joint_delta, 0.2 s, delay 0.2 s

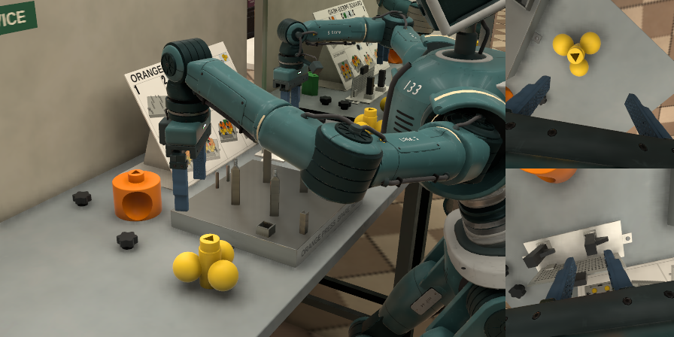R joints 126 79 -120 112 -82 93 -126, 381 -391 121, -1 0 -100, 39 92 0, 41. L joints 107 53 -89 91 -79 104 -141, 480 296 209, 0 0 -100, 0 100 0, 110. Torso joints 364. Base. Camera 248 1187 644, 13 -91 -40, -99 -15 1

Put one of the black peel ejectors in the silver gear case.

R467502489508477461504500 B500500500
